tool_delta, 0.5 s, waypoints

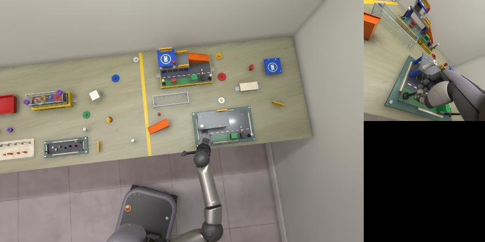R 105 1237 103, 5 100 1, 27 -2 96, 7, tips 13 28 104, 20 48 105, 5 48 105, -9 36 47. Base. Camera 1319, 0 99 16, 100 0 0

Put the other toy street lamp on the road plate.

R500500503500500500493t500510497i499495498m500494497r500500500 B500500500
